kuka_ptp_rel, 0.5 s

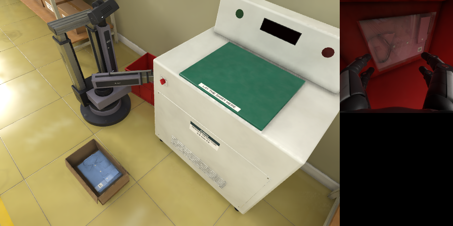R joints -55 35 41 25 -98 -127, 267 486 161, -42 13 -90, -91 -8 41, 110, tips 18 -63 147, 18 63 146, -18 63 147, -18 -63 147. Torso joints 52. Camera 1370 -555 1611, -43 46 -78, 70 71 4

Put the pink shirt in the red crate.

GRIP(110.3)
SET_torso({t1 49.8})
